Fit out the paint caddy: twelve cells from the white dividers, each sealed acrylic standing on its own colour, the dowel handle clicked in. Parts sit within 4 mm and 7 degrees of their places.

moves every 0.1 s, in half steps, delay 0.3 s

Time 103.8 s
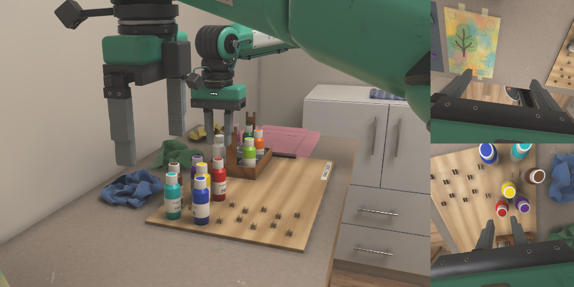C518 R503574468501600501407500536031e573515532 L483542366501600501537499593110e542508297

hold
R503496500
hold
hold
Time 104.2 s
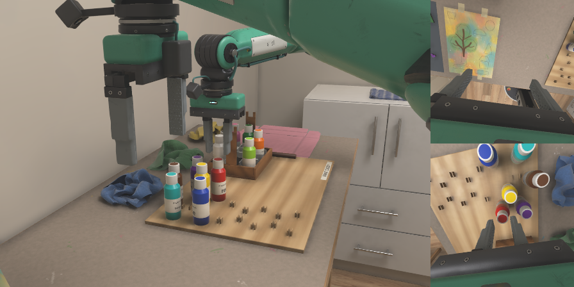C518 R502577467500600500407500536031e571517531 L483541367501600501537499593110e542508297

hold
R504496502
hold
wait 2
R502520503498502501505
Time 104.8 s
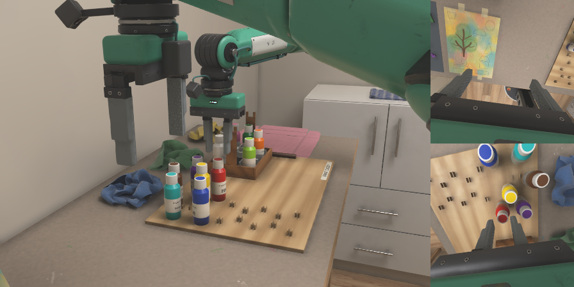C518 R502577467500600500407500536031e572517531 L483542367501600501537499593110e542508297

R501538504
R501540504
R503530500
R503514500
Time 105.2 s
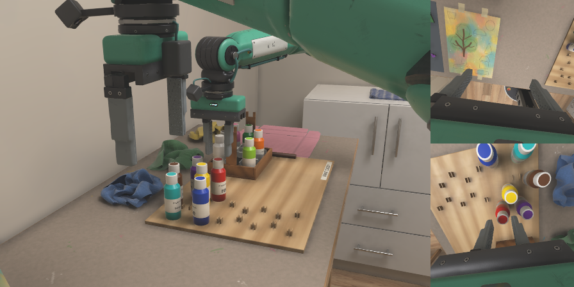C518 R503580468500600500407500537036e572517532 L483541367501600501537499593110e542508297

R503502500
hold
hold
hold
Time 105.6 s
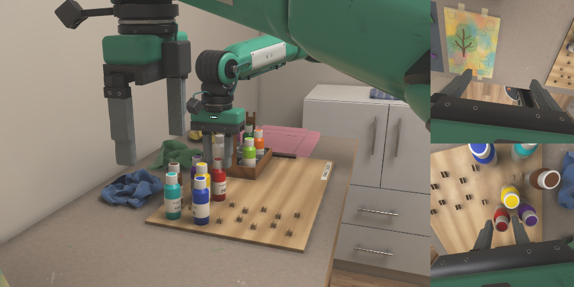C518 R502585468500600500407500537036e571521533 L483542367501600501537499593110e542508297

hold
hold
R502500499
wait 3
R504498502500500500482
hold
hold
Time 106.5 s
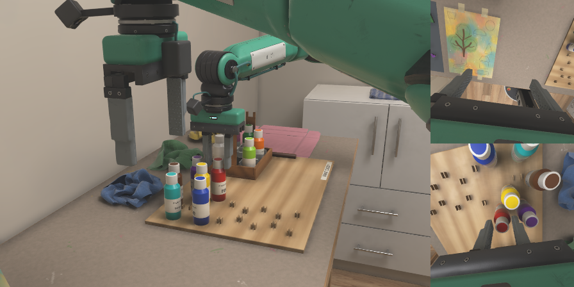C518 R502586468500600500407500537036e570521533 L483542367501600501537499593110e542508297

R501498502500500500492
R501488502e501490494
R503468500
R506442505
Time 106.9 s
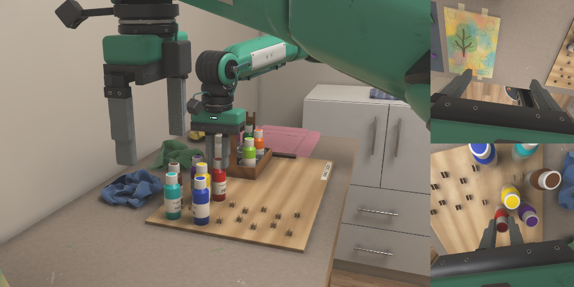C518 R502585468500600500407500537022e570521533 L483542367501600501537499593110e542508297

R510418513
R512404526
R521404537
R528414552
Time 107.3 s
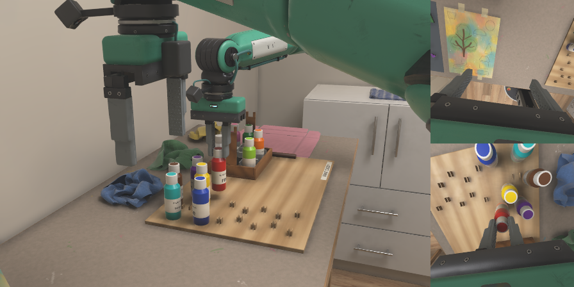C518 R503577468500600500407500537022e572517532 L483542367501600501537499593110e542508297

R535426564e547474532
R539438576e553480540
R544448582e556490545
R546460588e556498550
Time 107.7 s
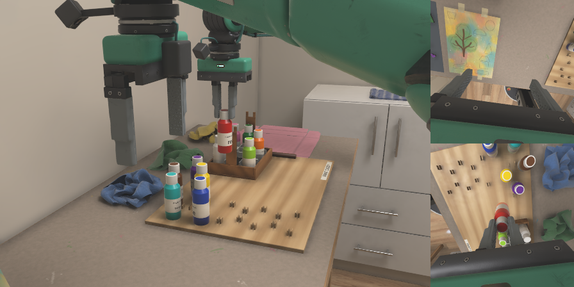C518 R507557478500600500407500537022e579510536 L483542367501600501537499593110e542508297

R547472590e558504549
R548480592
R548486592
R548490594502500499500
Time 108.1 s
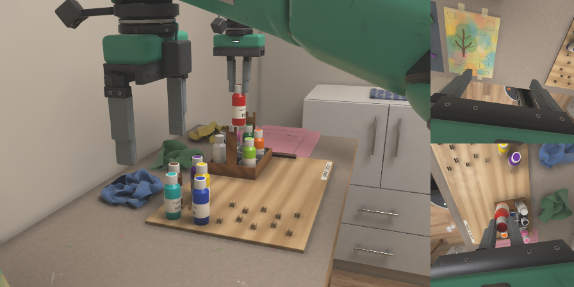C518 R516547496500600500407500537022e592507546 L483541367501600501537499593110e542508297

R548496594
R545512587e558522539
R540536575
R530552552
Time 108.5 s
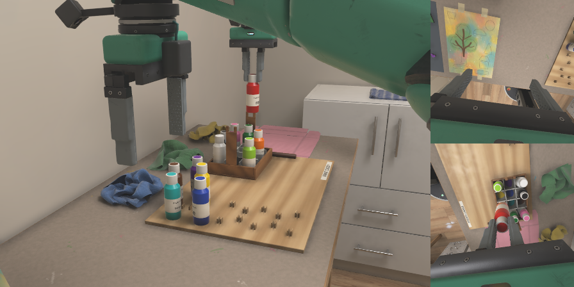C518 R526545517500600500407500537022e606510557 L483541367501600501537499593110e542508297

R515552526
R503536508
R502514499
hold
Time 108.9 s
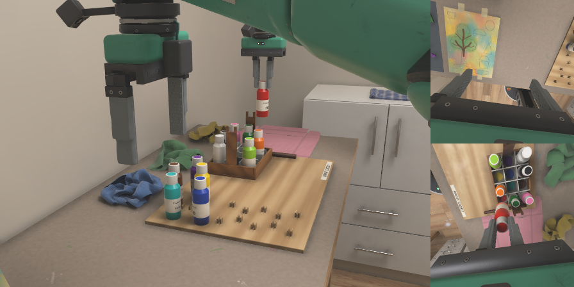C518 R533553531500600500407500537022e618517565 L484541367501600501537499593110e542508297

hold
hold
R503506500
R503514500500498503500
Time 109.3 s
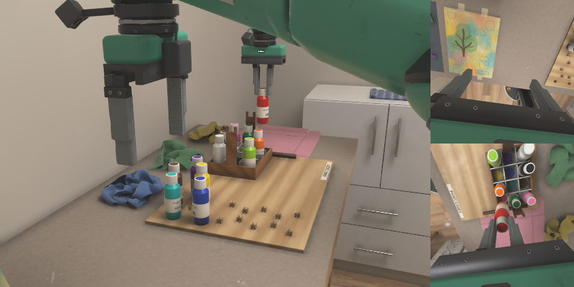C518 R533557531501600500407500537022e619519567 L483541367501600501537499593110e542508297

R503526500
R502540499
R502564499e498520507
R502580499e499524508
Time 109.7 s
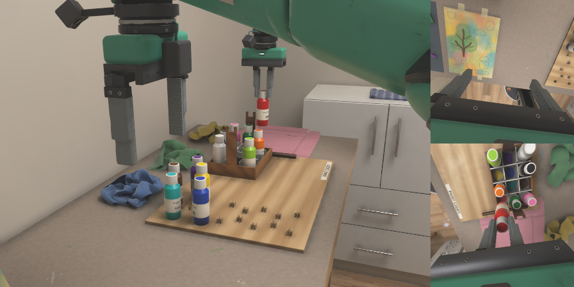C518 R533559531499600500407499536022e619520567 L483541367501600501537499593110e542508297

R503578500
R503564500
R503544500
R502528499
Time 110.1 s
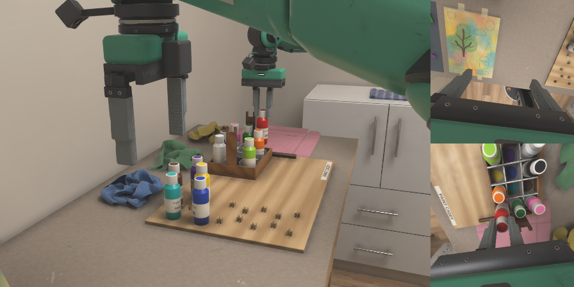C518 R533574531500600500407500536022e620525569 L483541367501600501537499593110e542508297

R502512499
hold
hold
hold
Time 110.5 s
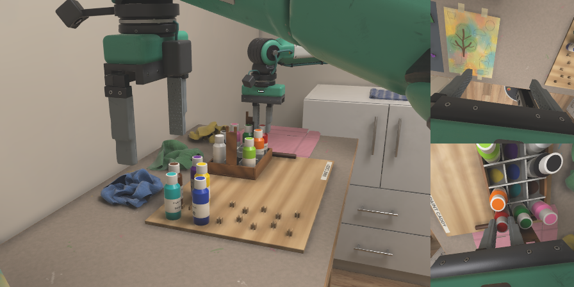C518 R533583531499600500407499536022e619529571 L483541367501600501537499593110e542508297

hold
hold
R502498499
hold
R502498499
hold
hold
R502498499500500500510
R502498499500500500508
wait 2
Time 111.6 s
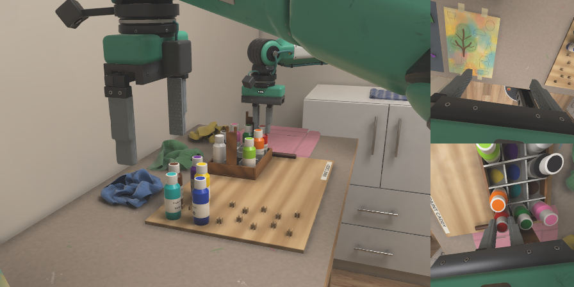C518 R533583531499600500407499536022e619529571 L483541367501600501537499593110e542508297

R501488502
R501468502
R495444491
R486426475e477462480
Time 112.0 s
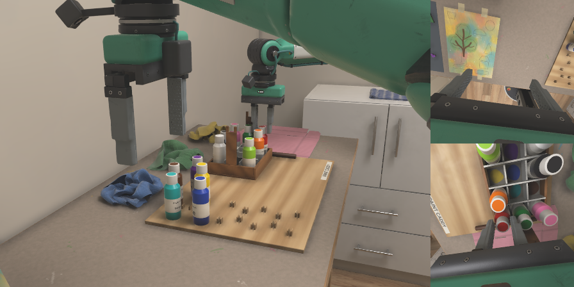C518 R533583531499600500407499536030e619529571 L483541367501600501537499593110e542508297

R471432456
R454454434
R443480420
R438494414
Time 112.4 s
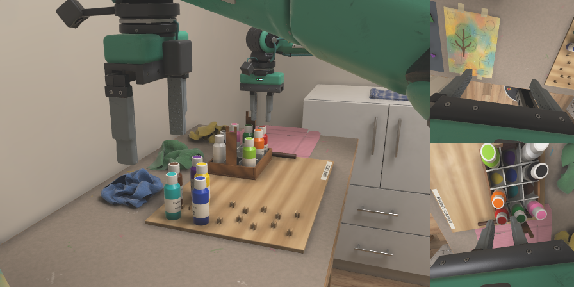C518 R532573529499600500407499536030e617525568 L484541367501600501537499593110e542508297

R441498414e419480444
R442498416500502500500
R441496414
R439498415
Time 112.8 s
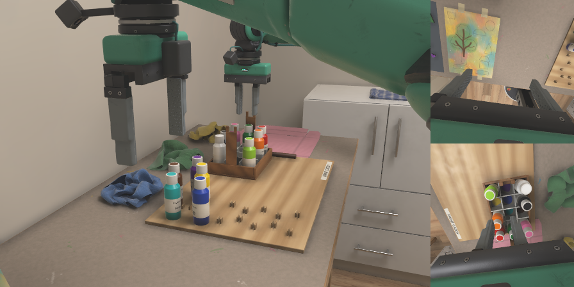C518 R520566512500600500407500536030e601519559 L483542367501600501537499593110e542508297

R441500417
R439500415e431496424
R443508420
R449526428
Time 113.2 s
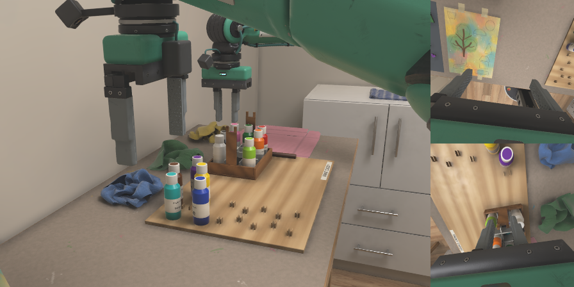C518 R506566493500600500407500537030e585516545 L483541367501600501537499593110e542508297

R464542447
R482548473
R498536494
R503516500
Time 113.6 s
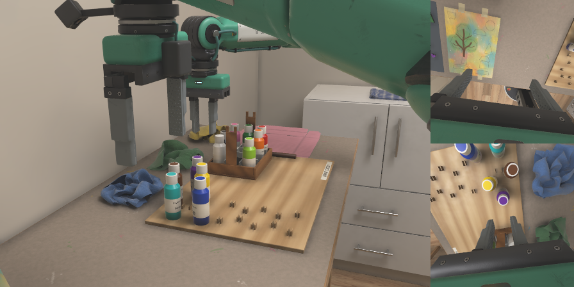C518 R493569475500600500407500537030e570517529 L483542366501600501537499593110e542508297

hold
hold
hold
hold
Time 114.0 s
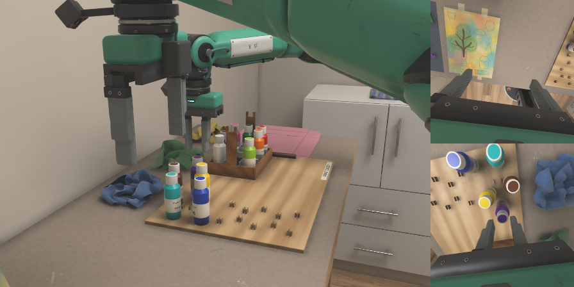C518 R491577472500600500407500537030e567520527 L483541367501600501537499593110e542508297

hold
R504498505
hold
hold
hold
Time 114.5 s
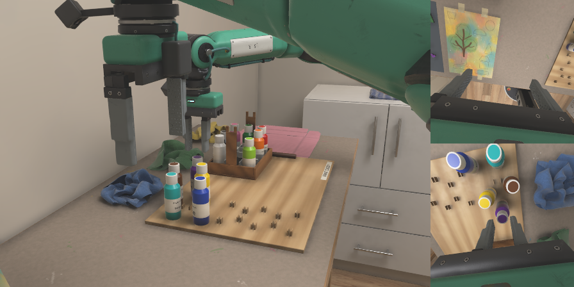C518 R490577472500600500407500537030e567520527 L483542367501600501537499593110e542508297

R503516500500500500506
R503534500
R503538500
R503528500
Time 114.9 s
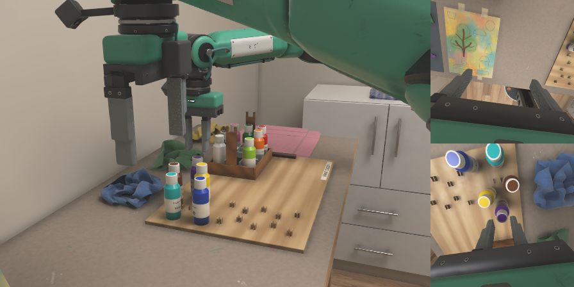C518 R491577472500600500407500537030e567520527 L483541367501600501537499593110e542508297

R503514500
hold
hold
R503498500
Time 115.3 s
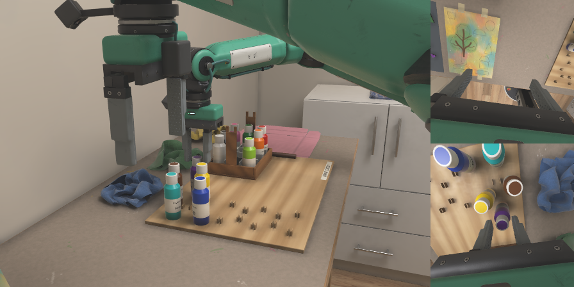C518 R491584472500600500407500537036e566524528 L483542367501600501537499593110e542508297

hold
R503498500500498500481
hold
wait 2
R504488502
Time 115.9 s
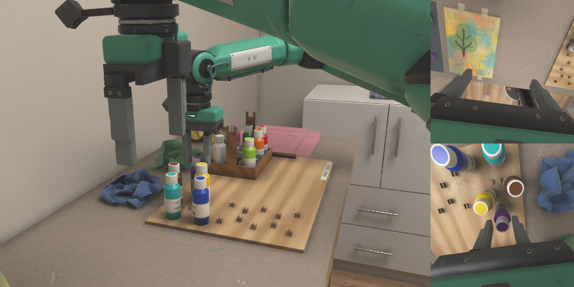C518 R491585472500600500407500537035e566524528 L483541367501600501537499593110e542508297

R504470502500500500492
R501442502
R501418502e507462482
R506404505
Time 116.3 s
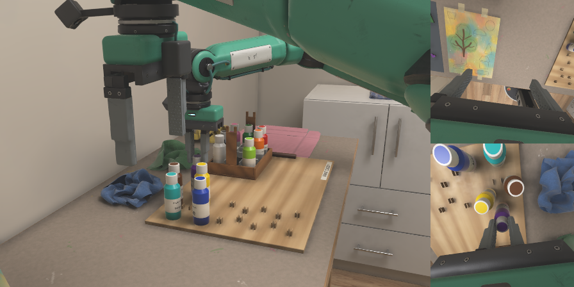C518 R491584472500600500407500536022e566524528 L483542367501600501537499593110e542508297

R512400516
R523410533
R534424554
R544440567
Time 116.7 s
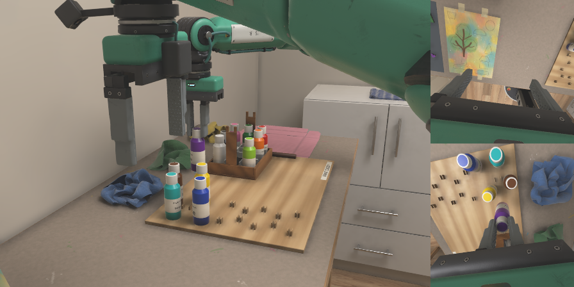C518 R491566472500600500407500536022e568516526 L483542366501600501537499593110e542508297

R552454576
R555470581e555494558
R555480584e560496557
R553488578
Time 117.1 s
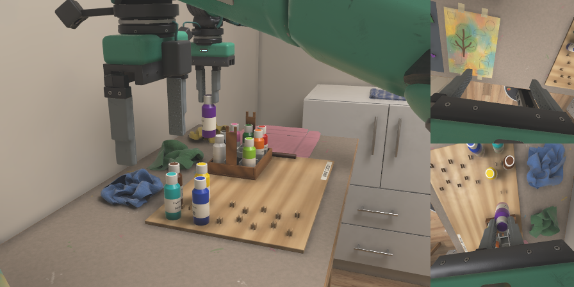C518 R499551485500600500407500536022e577510532 L483541367501600501537499593110e542508297

R547494567
R532506548
R516522523
R505536506500500500500
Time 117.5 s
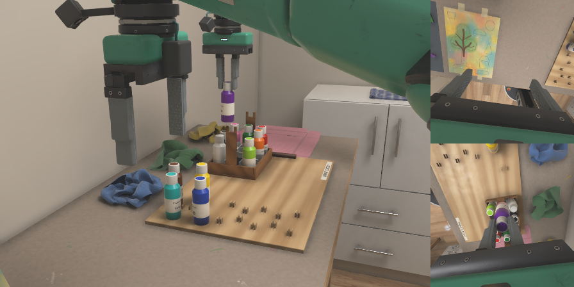C518 R510547502500600500407500536022e590509545 L483541367501600501537499593110e542508297

R503542500
R503534500
hold
hold
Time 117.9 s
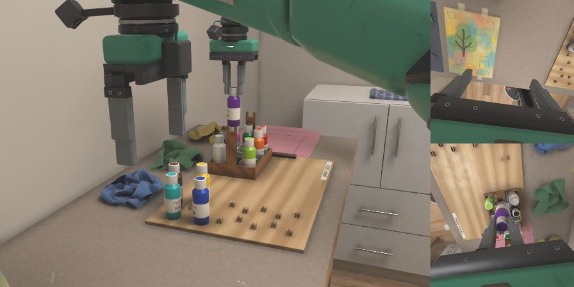C518 R513553507500600500407500536022e594512551 L483542367501600501537499593110e542508297

hold
R503498500
hold
hold
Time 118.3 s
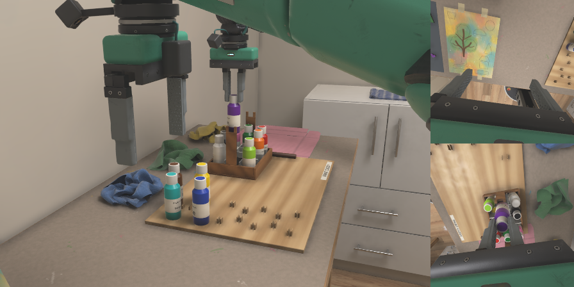C518 R513556507500600500407500536022e594514552 L483541367501600501537499593110e542508297

hold
R502498499
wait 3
R504508499
R506518498498502501500
R506530501e501506504
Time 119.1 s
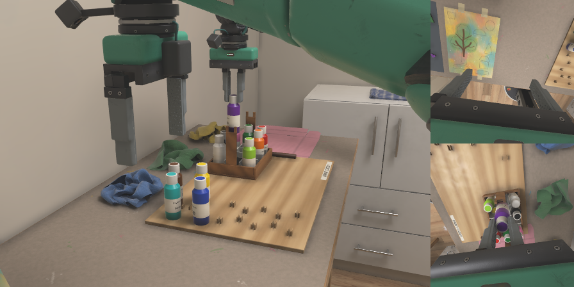C518 R512556507500600500407500536022e594514552 L483541367501600501537499593110e542508297

R504542502500500500500e496512505
R503562500e492526509
R503582500e491536512
R503578500
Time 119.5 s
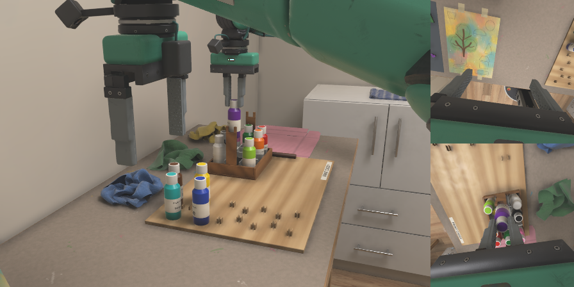C518 R513561506500600500407500537022e595515553 L483541367501600501537499593110e542508297

R503562500
R503544500
R503528500
R503512500
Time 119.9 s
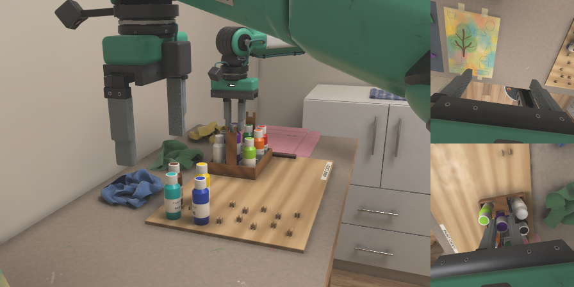C518 R513576506500600500407500537022e594522556 L483542367501600501537499593110e542508297

hold
hold
R503500500500500500510
R503500500500500500508
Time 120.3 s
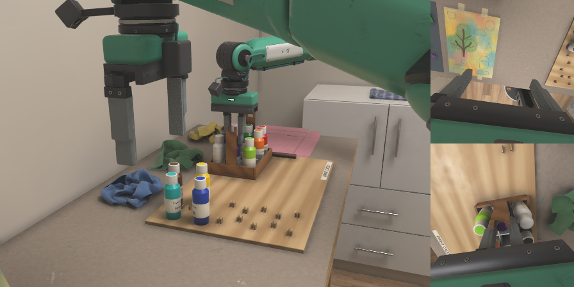C518 R513584506500600500407500537022e593525557 L483541367501600501537499593110e542508297

hold
hold
R501486502
R501464502
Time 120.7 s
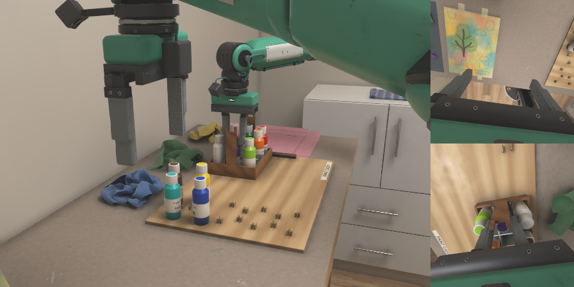C518 R513584506500600500407500537030e593525557 L483541367501600501537499593110e542508297

R503440500
R503424500
R499430493e497468482
R495458484
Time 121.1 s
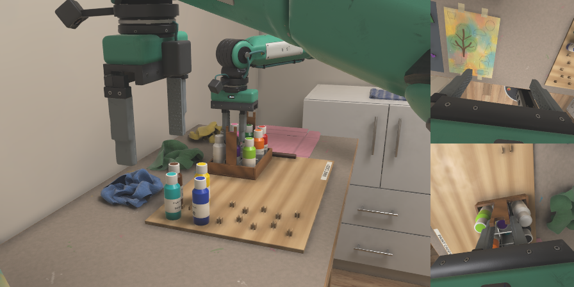C518 R513580507500600500407500537030e593524556 L483542367501600501537499593110e542508297

R485482461
R471494434
R464498411
R461498401e436490433
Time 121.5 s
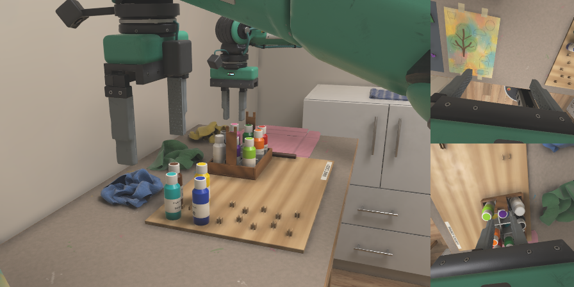C518 R512567505500600500407500537030e593518553 L484541367501600501537499593110e542508297

R460498399e435490426
R460498399e437494422
R460508402
R463526410
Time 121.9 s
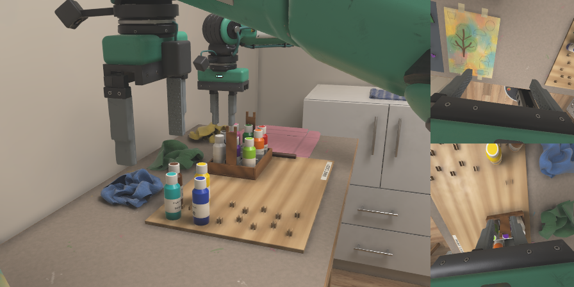C518 R505567487500600500407500537030e581516542 L483542367501600501537499593110e542508297

R473540432
R487548464
R498538491
R503518500
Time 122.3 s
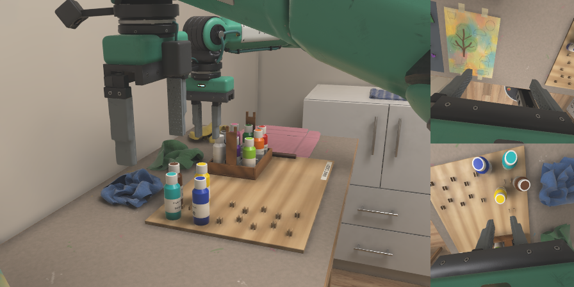C518 R495569465500600500407500537030e568516525 L483542367501600501537499593110e542508297

hold
hold
hold
hold
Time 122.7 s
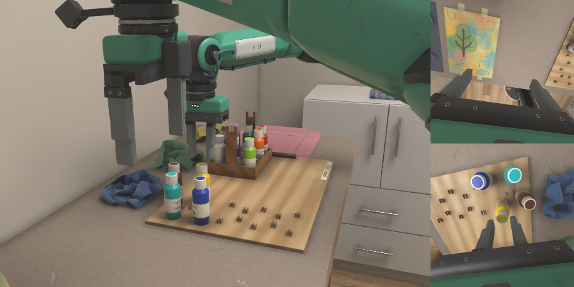C518 R493577460500600500407500537030e565520522 L483541367501600501537499593110e542508297

hold
R502496503
hold
hold
R503498500
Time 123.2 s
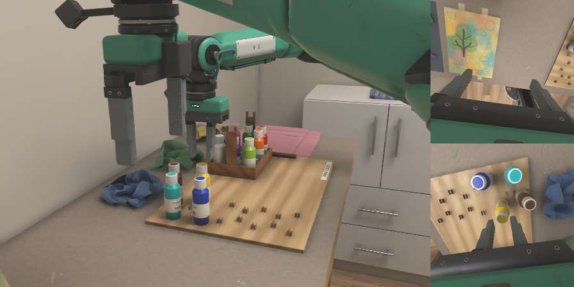C518 R493577460500600500407500537030e565520522 L483541367501600501537499593110e542508297

hold
R503502500500500500506
R503518500
R503534500
R503536500
R504528502
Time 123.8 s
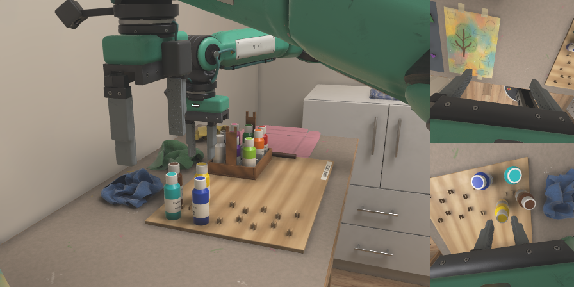C518 R493577460500600500407500537036e565520522 L483541367501600501537499593110e542508297

R504514502
hold
hold
R501498502500500500481
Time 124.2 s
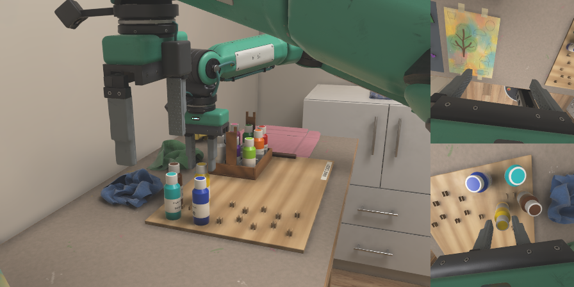C518 R493585460500600500407500537036e564523523 L483542367501600501537499593110e542508297

hold
hold
hold
R503496500
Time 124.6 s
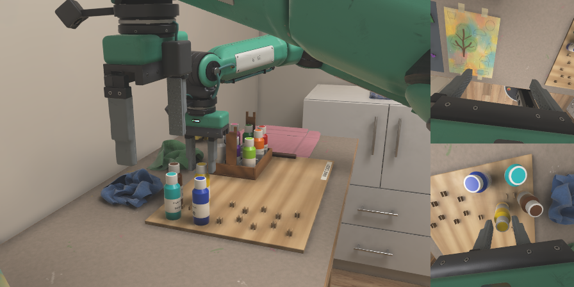C518 R493585460500600500407500537026e563523523 L483541367501600501537499593110e542508297

R503480500500500500491
R504456502
R507428509e512468496
R513408517e521456501
R523406530e527460512
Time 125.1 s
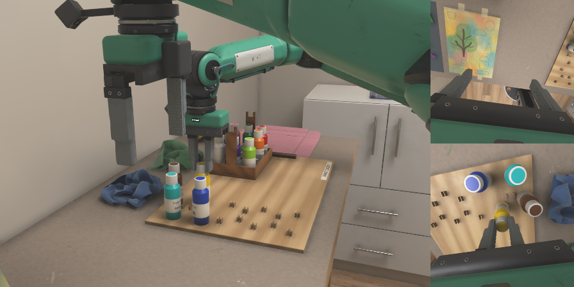C518 R493584460500600500407500537023e564523523 L483542367501600501537499593110e542508297

R531412547e535464526
R539424561
R544434570
R550448578500500500500
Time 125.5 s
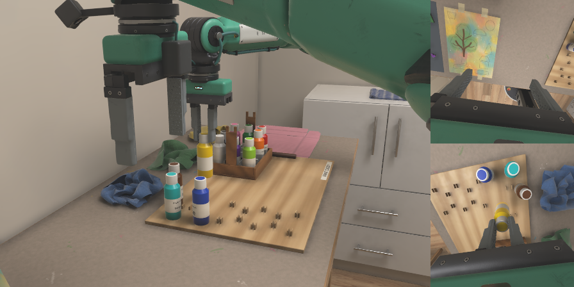C518 R496566464500600500407500537023e568514524 L483541367501600501537499593110e542508297

R555462581
R556472585
R557482587e564502559
R557488587e567504557
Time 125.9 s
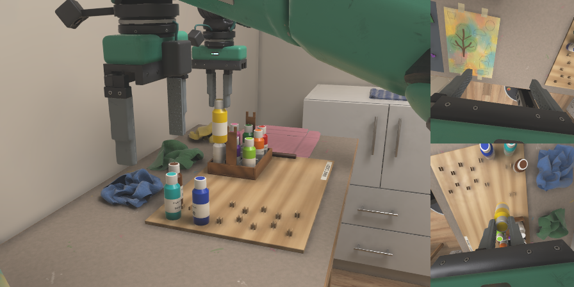C518 R505552479500600500407500537023e580509535 L483541367501600501537499593110e542508297

R557494587e566512555
R551514579e559524553
R544532567e548530546
R527542542e530528532
